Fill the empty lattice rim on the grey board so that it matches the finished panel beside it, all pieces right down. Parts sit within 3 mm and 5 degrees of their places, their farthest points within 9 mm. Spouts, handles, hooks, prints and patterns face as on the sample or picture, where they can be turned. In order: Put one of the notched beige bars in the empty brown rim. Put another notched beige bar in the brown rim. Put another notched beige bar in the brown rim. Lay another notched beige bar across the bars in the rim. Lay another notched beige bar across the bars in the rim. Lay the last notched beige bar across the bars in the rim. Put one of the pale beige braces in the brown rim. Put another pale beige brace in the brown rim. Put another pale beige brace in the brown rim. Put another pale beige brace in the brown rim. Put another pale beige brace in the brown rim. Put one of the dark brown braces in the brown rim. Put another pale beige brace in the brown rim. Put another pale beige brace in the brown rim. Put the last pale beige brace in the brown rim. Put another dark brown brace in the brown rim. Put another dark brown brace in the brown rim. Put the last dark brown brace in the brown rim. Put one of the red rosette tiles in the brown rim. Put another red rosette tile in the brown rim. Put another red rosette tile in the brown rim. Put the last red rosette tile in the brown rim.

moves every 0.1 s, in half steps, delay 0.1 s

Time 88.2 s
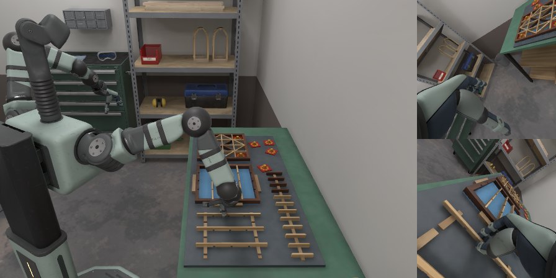C529 R516700469499600500499500600005t513527604i520545606m505545606r492533555e491597451 L387645588500600500450500413081t513510603i518411604m503411605r489410602e320560540

R497498498
R497496498t501514496i499492496m499492497r500500498
R498488499t501512497r500500498
R498480499r500500498
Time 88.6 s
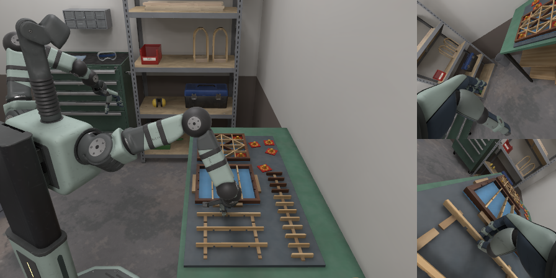C529 R516700469499600500499500600001t513531603i520545605m505545605r492533552e491597451 L387645588500600500450500413081t513510603i518411604m503411605r489410602e321560540

R496472499m500492496r500500498
R496468505t502514495r500500498
R498462524
R498458547501500498500r500501498
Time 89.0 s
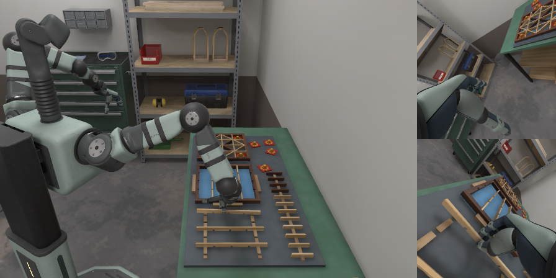C529 R516694469500600500499500600001t513530604i521544605m506544606r492534549e489591453 L387645588500600500450500413081t513510603i518411604m503411605r489410602e321560540

R497466577
R497482597501500498500
R499492604501500498500
R499496607r500501499
